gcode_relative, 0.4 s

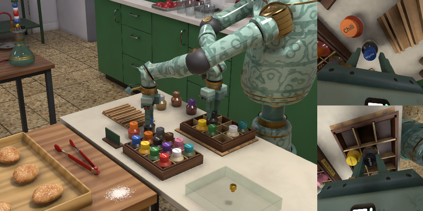R 257 159 90, 0 0 -100, -67 -75 0, 33. L 518 202 63, 0 -1 -100, 0 -100 1, 54. Base. Camera 169 1928 916, 16 -90 -41, -98 -17 0

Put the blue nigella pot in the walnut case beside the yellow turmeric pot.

T1 G91 G1 X-1.0 Y0.5 Z-20.6 A0.0 B0.0 C0.0 S0.0
T2 G91 G1 X0.8 Y0.1 Z0.1 A0.0 B0.0 C0.0 S2.1
